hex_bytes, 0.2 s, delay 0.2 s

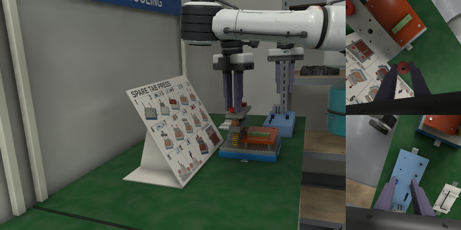R 439 193 1212, 0 100 0, -98 0 21, 34. L 178 194 932, 0 100 -1, 56 -1 -83, 28. Base. Camera 370, -1 22 98, 100 6 0

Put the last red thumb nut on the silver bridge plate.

800800800800800800BB78797B483B7F2805777FFF800800800
